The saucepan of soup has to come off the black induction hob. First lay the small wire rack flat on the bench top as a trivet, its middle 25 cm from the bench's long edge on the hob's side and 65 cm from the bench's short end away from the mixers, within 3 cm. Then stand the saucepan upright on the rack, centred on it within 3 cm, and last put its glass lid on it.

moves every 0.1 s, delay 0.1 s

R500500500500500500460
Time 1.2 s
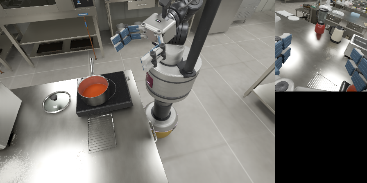C551 R492559330428526436434503575120e553507443

R496503499500500500460
R490507497501500500460
R481513495502500501460
R475518495502500501460
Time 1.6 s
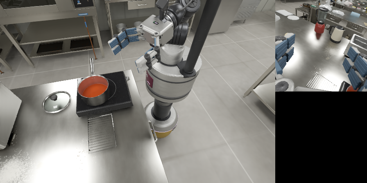C551 R490561329428526436434502575107e553507442

R469524496502500501460
R464529497503499501460
R461535499506499502460
R462539502509499504460
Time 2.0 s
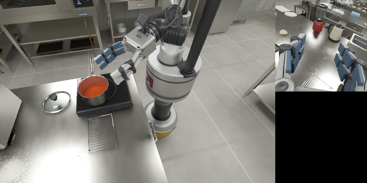C551 R476571327428527436433498574069e551505430

R468543503513499505464
R474546502516499506500
R481545500517498507500
R488542500518498508500
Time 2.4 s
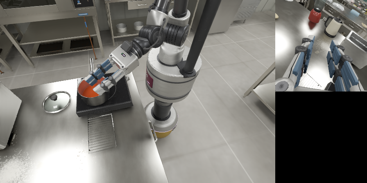C551 R464589327427533441433479571033e542506414

R494540500518498508500
R498537499518499507500
R499536499518499507500
R501534499518498507500
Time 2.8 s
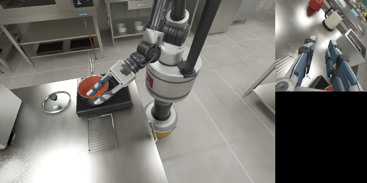C551 R461605327424539448435455561029e534511400

R503533500518498507500
R504532501518498507500
R505532501517498507500
R507532501518498507500
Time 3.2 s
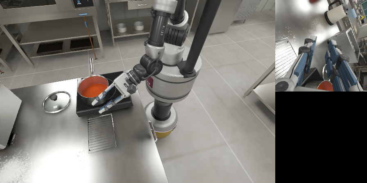C551 R462618327421543456439434545029e530516388

R508531501518498507500
R509530502518498507500
R510531503518498507500
R511532504518498507500
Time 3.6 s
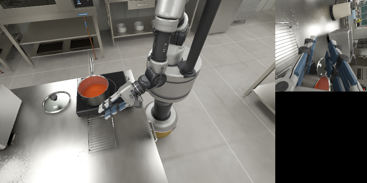C551 R466631328417545465446419525029e529524376

R512534504517498507500
R512537505517498507500
R511542507517498506500
R510547508515499505500
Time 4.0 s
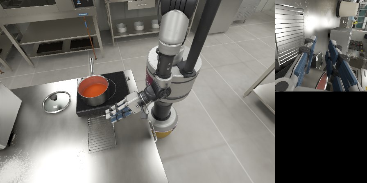C551 R470646330414543474455411502029e530535363

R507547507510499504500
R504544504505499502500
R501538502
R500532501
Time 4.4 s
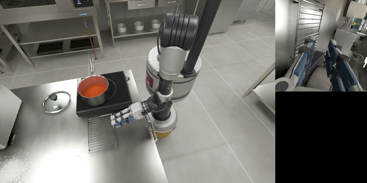C551 R473664332412542478459409490029e530553350

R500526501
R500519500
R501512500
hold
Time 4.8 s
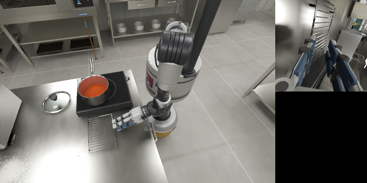C551 R473674332412542478459409490029e529564345

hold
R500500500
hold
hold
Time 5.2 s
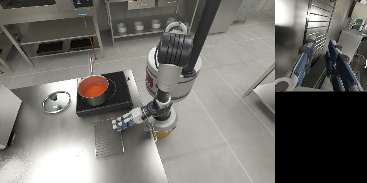C551 R473675332412542478459409490029e529565344

hold
R505498497
R512497493
R521497488
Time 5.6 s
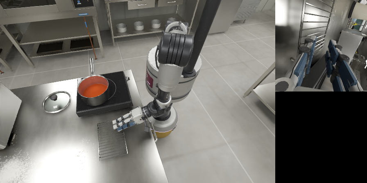C551 R474674331412542478459409490029e530565344

R526499485
R526501484
R523504486501501500500
R517509491
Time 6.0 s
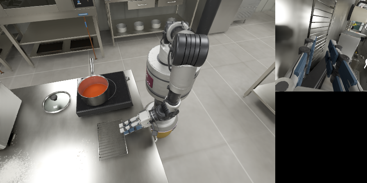C551 R484674326412542478459409490029e540565343

R510512495500500500500
R502514498
R496512498
R492509498
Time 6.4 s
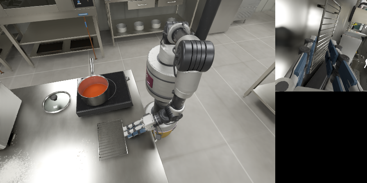C551 R487679324412542479459409490029e545569341

R489504497
R487502497
R487501497
R490500498
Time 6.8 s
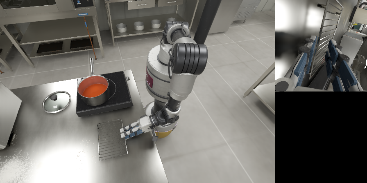C551 R483681323412542479459409490029e541572341

R493500499
hold
hold
hold
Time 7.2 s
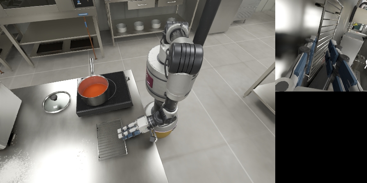C551 R480681322412542479459409490029e538572341

R500499500500500500472
hold
R500500500
hold
hold
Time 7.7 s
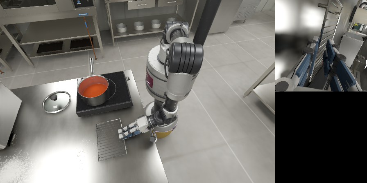C551 R480681322412542479459409490015e538571341

hold
R500499500500500500500
R500494499500500502500
R500487498499500504500
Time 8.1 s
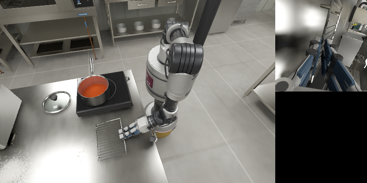C551 R480680322412542479459409490009e538572341

R501484496498500508500
R500482493498500511500
R500481484497500512500
R500480474497500511500
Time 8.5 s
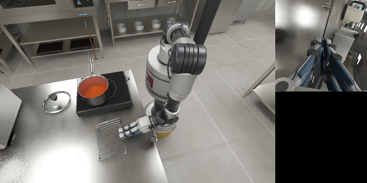C551 R480674321408532478469405493005e540572340

R500486463498500508500
R501495457
R501502458500499501500
R501506463
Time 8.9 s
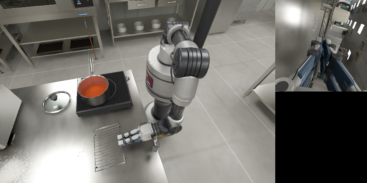C551 R481669307405521478480402495005e543576339

R501511472
R501514480
R501515488
R500513494
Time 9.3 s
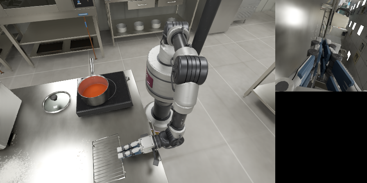C551 R481673295405521477480402495005e544583338

R500508498
hold
hold
hold
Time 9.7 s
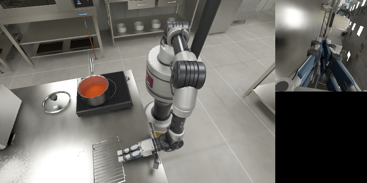C551 R481677293405520477480402495005e544587338

R500504500501500494522
R500508500503500487500
R500509500504500484500
R501509501504500485500
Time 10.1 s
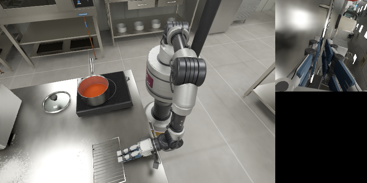C551 R481679293408532477469405493017e543584338

R506506502502500491500
R511502503501500496500
R517500504
R519498504
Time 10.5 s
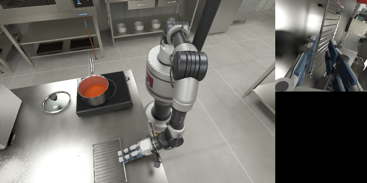C551 R484681294412542478459409490028e543578339

R517494504500499499500
R514487503500498497500
R508475502499497495500
R504465501498497493500
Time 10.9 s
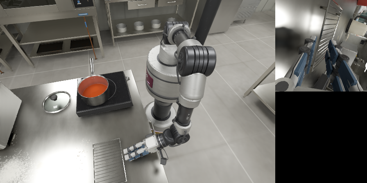C551 R491677295414545476457410489028e547573340

R498456502498496489500
R494450504498496487500
R488449512499495485500
R484453522499495484500
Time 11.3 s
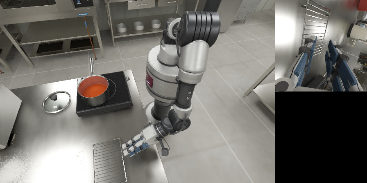C551 R490659297423556470444418489028e544551348

R479459533500496483500
R476467540500497484500
R475475545501498484500
R474481548501498485500
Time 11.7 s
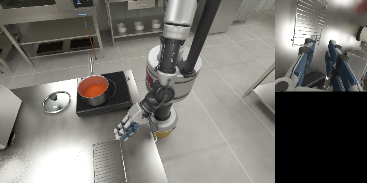C551 R482643310440572466428432485028e534528369

R473485549500499485500
R472488551500500486500
R472491550499500486500
R472494550499500487500
